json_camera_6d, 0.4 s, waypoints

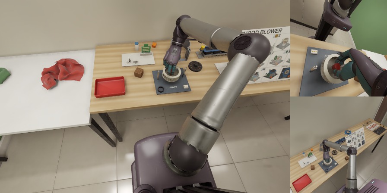R 154 -149 754, 0 52 86, -41 78 -47, 19, tips 15 30 124, 24 64 125, 7 64 124, -9 40 61, -21 40 55. Base. Camera 646, 0 -52 -86
{"arm": {"position": [0.154, -0.149, 0.754], "rotation": [0.914, 0.349, -0.207, -0.406, 0.781, -0.475], "gripper": 0.019, "thumb": [0.015, 0.030, 0.124], "index": [0.024, 0.064, 0.125], "middle": [0.007, 0.064, 0.124], "ring": [-0.009, 0.040, 0.061], "little": [-0.021, 0.040, 0.055]}, "base": [0.000, 0.000, 0.000]}

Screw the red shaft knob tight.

{"arm": {"position": [0.155, -0.148, 0.753], "rotation": [0.229, 0.836, -0.500, -0.974, 0.196, -0.117], "gripper": 0.004, "thumb": [0.018, 0.055, 0.115], "index": [0.022, 0.053, 0.121], "middle": [0.005, 0.055, 0.121], "ring": [-0.010, 0.041, 0.058], "little": [-0.021, 0.041, 0.052]}, "base": [-0.001, 0.001, 0.000]}
